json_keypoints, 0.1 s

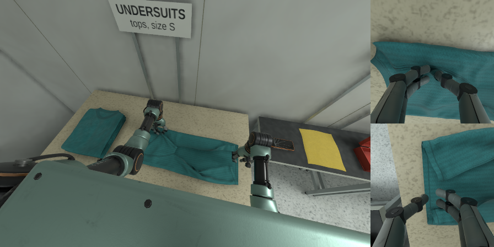R 405 -239 78, -6 3 -100, 0 100 3, 13, tips 0 -16 145, 12 15 146, -12 15 146. L 503 264 44, -14 0 -99, 0 -100 0, 9, tips 0 14 145, 12 -12 146, -12 -12 146. Base. Head 12 57. Camera 122 14 817, 53 11 -84, 20 -98 0
{"right": {"points": [411.4, -243.6, 197.7, 404.8, -256.2, 77.4, 404.8, -222.7, 78.5], "thumb": [0.0, -15.7, 145.2], "index": [11.5, 15.1, 146.3], "middle": [-11.5, 14.7, 146.2]}, "left": {"points": [519.5, 263.3, 163.2, 503.0, 249.1, 44.3, 502.9, 278.0, 44.3], "thumb": [0.0, 13.7, 145.4], "index": [11.5, -12.2, 146.5], "middle": [-11.5, -12.3, 146.2]}, "base": [0.0, 0.0, 0.000], "head": [0.202, 1.001]}

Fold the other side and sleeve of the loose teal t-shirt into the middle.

{"right": {"points": [411.5, -243.5, 197.6, 404.8, -256.5, 77.3, 404.9, -222.4, 78.4], "thumb": [0.0, -16.0, 145.3], "index": [11.5, 15.4, 146.4], "middle": [-11.5, 15.0, 146.4]}, "left": {"points": [521.8, 261.6, 163.1, 505.4, 241.5, 44.2, 505.3, 282.2, 44.3], "thumb": [0.0, 17.7, 145.4], "index": [11.5, -16.2, 146.5], "middle": [-11.5, -16.3, 146.2]}, "base": [0.1, 0.0, 0.000]}
